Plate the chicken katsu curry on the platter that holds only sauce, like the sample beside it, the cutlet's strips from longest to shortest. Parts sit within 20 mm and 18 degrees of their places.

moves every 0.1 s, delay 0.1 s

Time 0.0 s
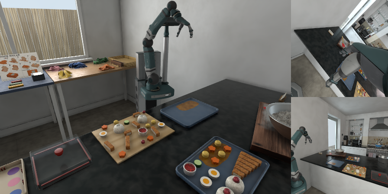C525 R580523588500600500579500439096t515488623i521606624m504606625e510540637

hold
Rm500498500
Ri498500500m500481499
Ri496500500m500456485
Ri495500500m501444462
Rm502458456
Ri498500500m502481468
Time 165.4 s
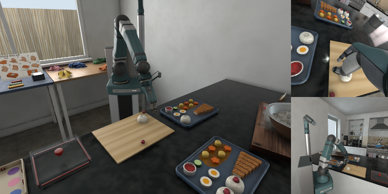C525 R511609449512598518518516403012t516527624i515566625m506544574e466498530

R460500494485487509500
R468500495489490508500
R481500496494495505500
R492501498498498502500
hold
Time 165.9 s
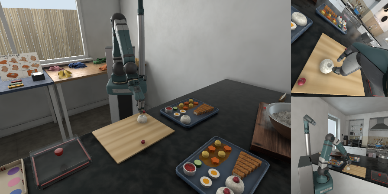C525 R496609446498600500534500406012t516527624i515566625m506544574e462497533

hold
R506509502500498500500t500494500i500506500
R512520504500497500500t500482500i500518500
R511528503t500480500i500520500
R505527501500499500500
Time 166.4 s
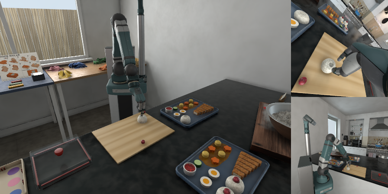C525 R497613447498600499537500407021t515522625i515572625m506544574e464497531

R501519501
R500509501
hold
hold
hold
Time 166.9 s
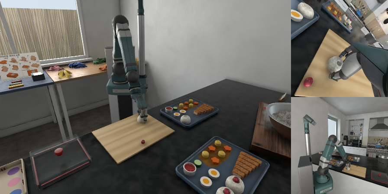C525 R499621447498600499538500407044t515507624i515587625m506544574e466500524

Rt500506500i500494500
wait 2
Rt500504500i500495500
Ri500495500
Rt500503500i500495500
Rt500501500i500499500
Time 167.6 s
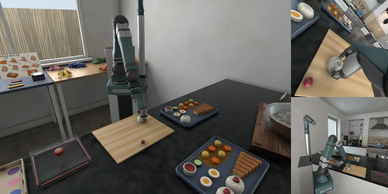C525 R499621447498600499538500407033t515513625i515579625m506544574e466500525

Rt500503500i500497500m500500498
R500494500m500500497
R500482500t500504500i500496500m500500497
R511473501500498500500i500495500m500500497
R530470503500493500500t500505499m500500497
R548478505500489500500
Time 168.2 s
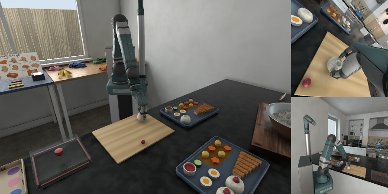C525 R502614447498600499540500408032t515514625i515578626m506544570e465498531

R560490506500487500500i501496499
R566499507500486500500
R569502507500486500500
R570502508500487499500
R570502509500488499500
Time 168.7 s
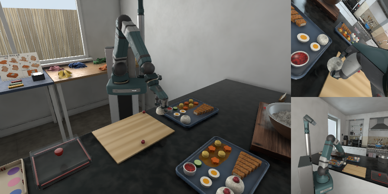C525 R529610450497600499559500419031t515514624i515578625m506544569e473500528

R569502509500489499500
R569502509500489499500
R564502508500490499500
R553502507500492499500
R535502505500495499500
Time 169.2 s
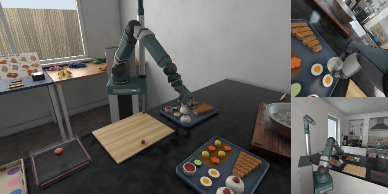C525 R566610453498600499575501433031t515514624i515578625m506544569e491509521

R517501503
hold
hold
hold
R500509500
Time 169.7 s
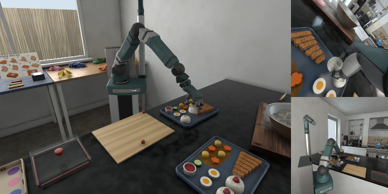C525 R573611454498600498577500436031t515514624i515578625m506544569e493511521

R499519500
R499524500
R500522500
R500514500
R500506500
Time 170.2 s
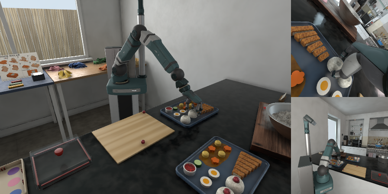C525 R573620455498600498577500436031t515514624i515578625m506544569e497514518

hold
hold
hold
R500500500t500502500i500498500
Rt500499500i500499500
Rt500498500i500502500
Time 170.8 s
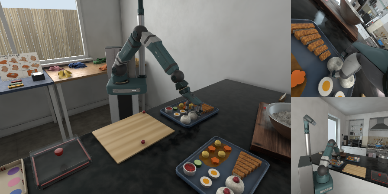C525 R573621454499600498577500436032t515514624i515578625m506544569e497515518

Rt500496500i500504500
Rt500496500i500504500
Rt500497500i500504500m500500501
Rt500499500m500500503
Rm500500504
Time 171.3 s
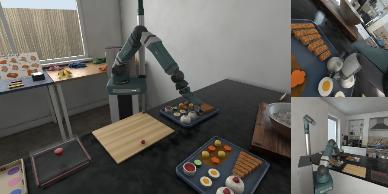C525 R573621454499600498577500436039t515509624i515583625m506544570e497515518

Rm500500504
hold
R499497500
R499491500
R499484500
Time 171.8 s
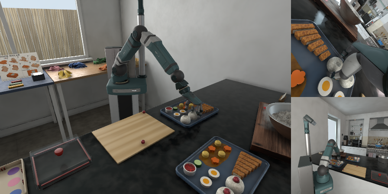C525 R573620454499600498577500436039t515510624i515583625m506544574e497514518

R500478500
R500481500
R500490500
R500497500
hold
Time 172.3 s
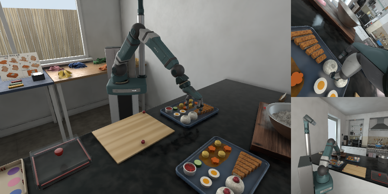C525 R573613455499600498577500436039t515510624i515583625m506544574e494511520

hold
R495493496500501500500t500512500i500488500
R487487491500503500500
R472489479500506500500t500511500i500488500
R459496469500509500500t500508500i500495500
R451501462500512500500t500502500i500496500
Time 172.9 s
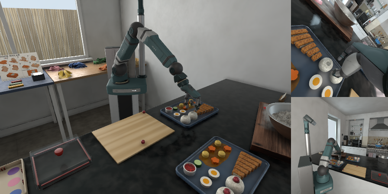C525 R565609449499600498572500431021t515521624i515571625m506544574e489509519

R449501461500512500500t500502500
R447501460500512500500i500497500
R446501459500512500500t500503499i500496499m500500498
R447502459500512500500t500501500i500498500m500500501
R447501459500512500500t500503499i500497499m500500499
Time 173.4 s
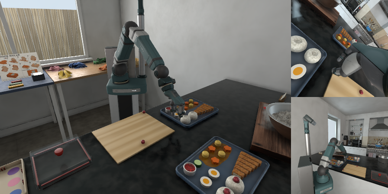C525 R542610431499600499557500418016t515524624i515567625m507544573e482509514

R446501460500512500500t500501500i500499500m500500501
R446501460500512500500t500500501i500502500
R447502460500511500500t500499501
R448501461500511500500
R455501467500509500500
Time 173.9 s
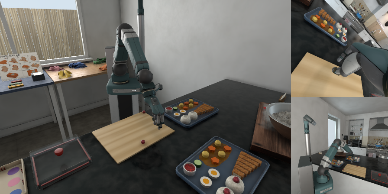C525 R513611408499600500536500407015t515525625i515568625m507544574e472513504

R465501475499507500500
R480501486
R491500494
hold
R499500500500500500500
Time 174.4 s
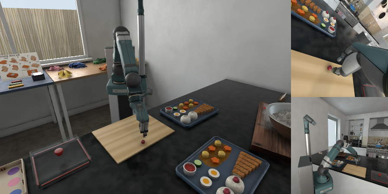C525 R501611399498600499528500404016t515525625i515568625m507544574e470515500

R500502500
R500511500
R500521500
R500527500
R500526500
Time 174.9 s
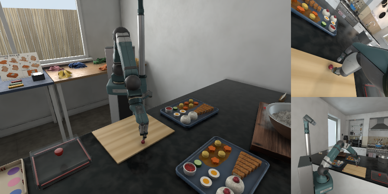C525 R501615399498600499528500404016t515525625i515568625m507544574e470516499

R500517501
R500508500
R500502500
hold
hold
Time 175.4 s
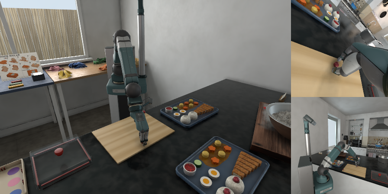C525 R501623399498600499528500404016t515525625i515568625m507544574e471520496

hold
Rt500506500i500497501
hold
Rt500506500i500496500
Rt500505500i500493500
Rt500505500i500493500
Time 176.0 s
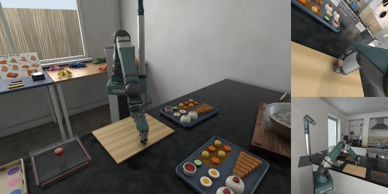C525 R501623399498600499528500404008t515531625i515565626m507544574e471519496

Rt500505500i501494500
Rt500503499i501496499
Rt500504498i501495498m500500498
R499494500m500500497
R499481500m500500497
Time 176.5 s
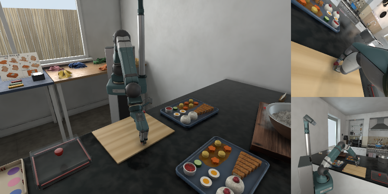C525 R501623399498600499528500404005t515533625i516561626m507544573e471519496

R508471507500498500500m500500497
R524469519500495500500
R539476530500492500500
R548487536500490500500
R552495540501488500500
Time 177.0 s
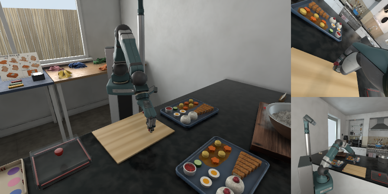C525 R514610410499600499538499408005t515533624i516561626m507544569e474511506

R555498541501488500500
R556498542500488500500
R555498542500488500500
R555498543501487500500
R556498543501487500500
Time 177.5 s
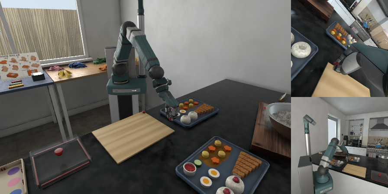C525 R539609429498600499556500417005t515533624i516560626m507544569e480509513

R551498539500489500500
R543499532500491499500
R529499522500494499500
R515500512500497500500
hold
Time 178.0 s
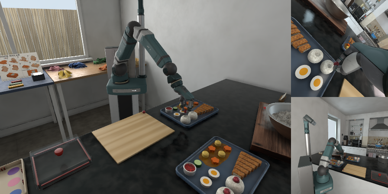C525 R560608445499600498569500428005t515533624i516560626m507544569e487509519

hold
hold
R500499500500500500500
R500501500
R500506499
R500513499t501504499m500500499
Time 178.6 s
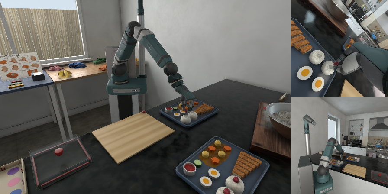C525 R560609445499600499569500428005t515533624i516560626m507544569e488509519

R501516499
R501516500
R500511500
R500505500
hold
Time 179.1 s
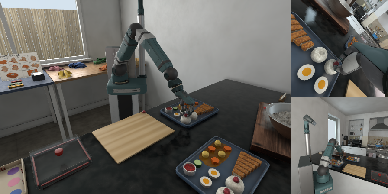C525 R560615445499600499569500428005t516533624i516560626m507544569e490511517

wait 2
Rt500502500i500498500
Rt499500500i500499500
Rt500498500i500502500
Rt500496500i500504500
hold
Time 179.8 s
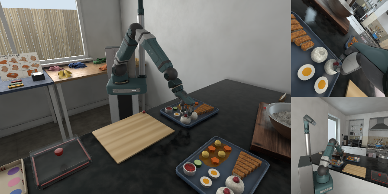C525 R560615445499600499569500428006t515531625i516561626m507544569e490511516

Rt500498500m500500501
Rm500500502
Rm500499503
Rm500499503
Rm500500503
hold
Rm499501502
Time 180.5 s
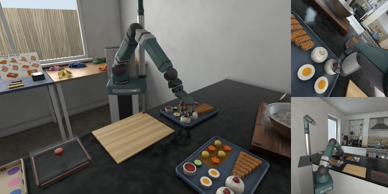C525 R560615445499600499569500428011t515528624i516565626m507543573e490511516

R500492500
R499479500
R488472505500501500500
R468475513500503500500
R450485521500505500500
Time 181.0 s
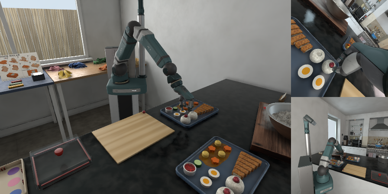C525 R555606447499600499568500427011t515528624i516565626m506544574e484506522

R440497524500506500500
R436506526500507501500
R434509526500507501500
R433509526500508501500
R434509526501510501500
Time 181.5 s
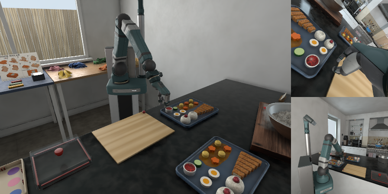C525 R526607459499600498560499420011t515528624i516565626m506544574e470497534

R440509523501510501500
R449507519500509501500
R463505512500506501500
R481503505
hold
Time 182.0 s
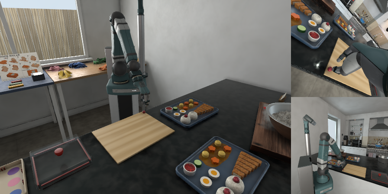C525 R501611469498600498548499412011t515528624i516565626m506544574e459494548

hold
hold
hold
R499511500t500497500i500503499
R499522500
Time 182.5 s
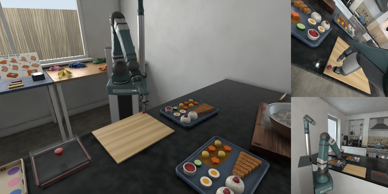C525 R501611469498600498547499412011t515528624i516565626m506544574e459494547

R500528499i499503500
R500526500
R500517500500500500500
R500508500
hold
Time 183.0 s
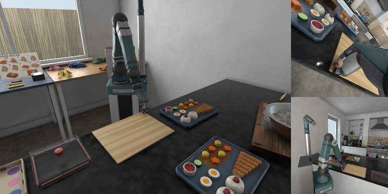C525 R501623469498600499547500412016t515526624i515568626m506544574e464496537

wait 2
Rt500506500i500493500
hold
Rt500506500i501493500
Rt500505500i501492500
Rt500505500i501493500
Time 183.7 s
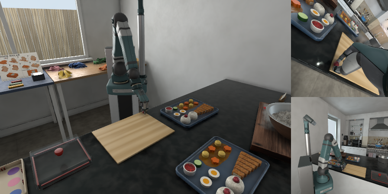C525 R501623469498600498547500412007t515531625i516562626m506544574e464496536

Rt500502499i500495498
Rt500504498i500495497m500500498
Rm500500497
R500494500i500497499
R500482500t500504499m500500497
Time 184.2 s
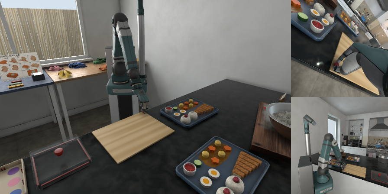C525 R501623469498600498547500412006t515531624i516559625m506544573e464496536

R510472498500498500500
R528468495500494500500m500500497
R546475491500490500500
R559487488500488500500
R565496487500488500500
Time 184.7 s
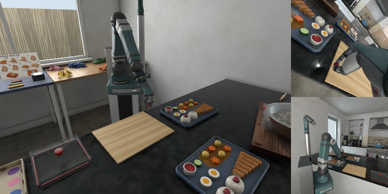C525 R514610466498600498556500417006t515531624i516560626m506544569e464495540

R567499487500489500500
R569498488500490499500
R569498489500491499500
R568498489500491499500
R567499488500492499500
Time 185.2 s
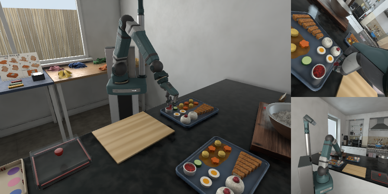C525 R548609459498600498571501429006t515531624i516560626m506544568e481502527

R561499489500493499500
R551499491500495499500
R535499495499496499500
R517500498
hold
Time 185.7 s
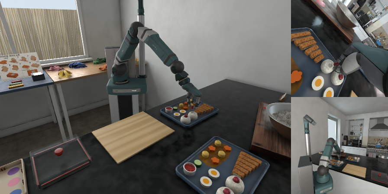C525 R572608454498600498577501436006t515531624i516560626m506544568e492510521

hold
hold
R499506501
R498513502
R498517501
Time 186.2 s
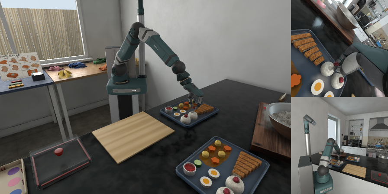C525 R574609454498600498577500437006t515531624i516560626m506544568e493510521

R499516500
R500511500
R500506500
hold
hold
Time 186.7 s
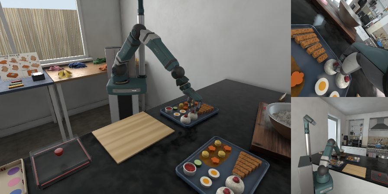C525 R573616455498600498577500437006t515531624i516560626m506544568e495513519

hold
Rt500502500i500498500
Rt500501500i500501500
Rt500498500i500502500
Rt500496500i499504500
hold
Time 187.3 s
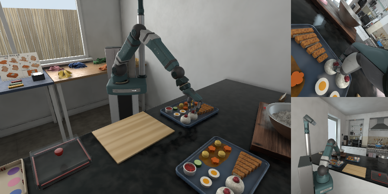C525 R573616455498600498577500437008t515530624i516561626m506544568e495513519

Rt500498500
Rt500501500i500502500
hold
hold
hold
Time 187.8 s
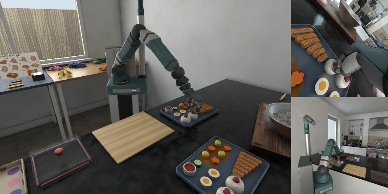C525 R573616455498600498577500437010t515529624i515564626m506544568e495513519

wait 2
R500494500
R500484500
R502472500500497503500i500502500m500500502
R505463500501492508500m500499503
R509463500501485514500m500499504
R512472500502480518500m500499503
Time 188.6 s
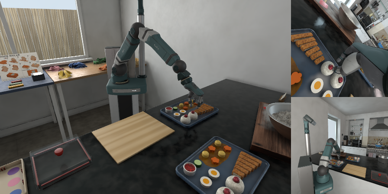C525 R574605455493600498580504441011t515529624i515565626m506544570e493510521

R513481500503476520500m500500502
R514484501503475520500m500500502
R512486501504477517500
R509488501504481514500
R506492500503487509500
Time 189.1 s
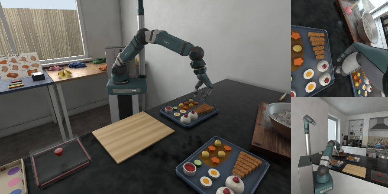C525 R579594454463593492591534477011t515529624i515566626m506543574e503520516

R502496500501494504500
hold
hold
hold
hold
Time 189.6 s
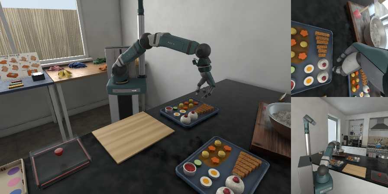C525 R580592455456589490590542488011t515529624i515566626m506543574e507525514

R500500500
hold
hold
hold
hold
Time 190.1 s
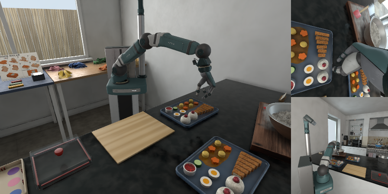C525 R581592454457589490590542488011t515529624i515566626m506543574e507525514

hold
hold
hold
hold
hold
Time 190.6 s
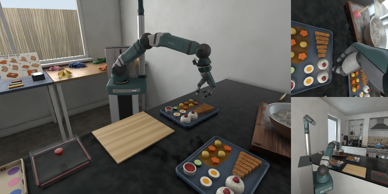C525 R581592454457589490590542488011t515529624i515566626m506543574e507525514

done
